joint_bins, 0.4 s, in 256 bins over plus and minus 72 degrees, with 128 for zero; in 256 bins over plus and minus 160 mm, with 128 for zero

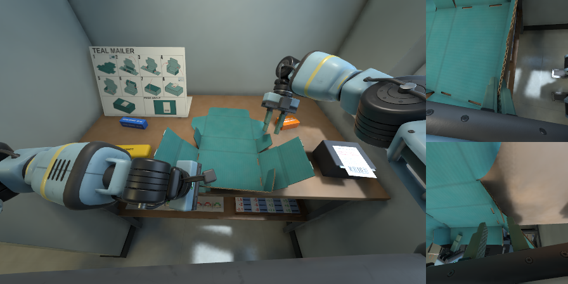R joints 126 18 -119 35 -41 109 20, 583 -233 91, -56 25 -79, -15 -97 -20, 35. L joints 107 35 -91 135 -128 67 1, 392 11 45, 29 -47 -83, -91 13 -39, 3. Torso joints 357. Base. Head -2 49. Camera 210 -3 455, 66 -3 -75, -4 -100 0

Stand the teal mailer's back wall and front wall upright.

123 123 128 119 127 129 124 73 128 128 128 128 128 128 128 0 128 128 128 128 128 128
